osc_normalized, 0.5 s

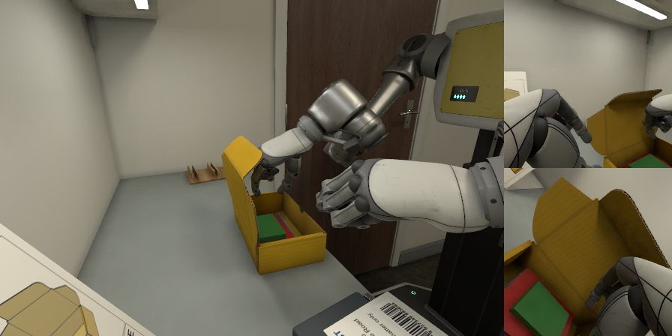R 689 -46 110, 8 -33 -94, 99 -4 9, 24, tips 14 23 134, 16 80 135, 7 47 80, -11 44 72. L 680 184 174, 9 -71 -70, -90 24 -36, 18, tips 15 -27 134, 16 -75 135, 7 -47 80, -11 -44 71. Base. Camera 892 441 343, -30 -90 -32, -95 32 -2

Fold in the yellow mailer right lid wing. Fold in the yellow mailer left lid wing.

[-0.010, -0.550, 0.199, -0.214, -0.012, -0.068, 0.61, 0.004, -0.016, 0.002, -0.003, 0.008, 0.004, 0.001, 0.002, 0.006, 0.000, -0.002, 0.006, 0.175, -0.065, 0.011, -0.205, 0.191, 0.302, 0.62, 0.000, 0.000, 0.000, 0.002, -0.007, 0.001, 0.000, 0.000, 0.000, 0.000, 0.000, 0.000, 0.000, 0.000, 0.000]
